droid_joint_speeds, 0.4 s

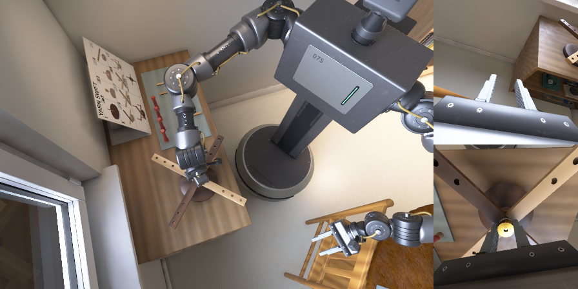R joints 80 18 -99 75 -77 -6 164, 569 -170 109, 0 0 -100, 30 95 0, 30. L joints 30 76 -67 126 -10 -31 -105, 466 341 151, 68 -31 -67, -42 -91 0, 41. Torso joints 794. Base. Camera 730 47 1142, -29 -23 -93, -67 75 2

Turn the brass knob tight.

[0.00, 0.01, 0.00, 0.01, 0.00, 0.00, -0.01, 0.59, 0.00, 0.00, 0.00, 0.01, 0.00, -0.01, 0.00, 0.63, 0.000, 0.000, 0.000, 0.000]
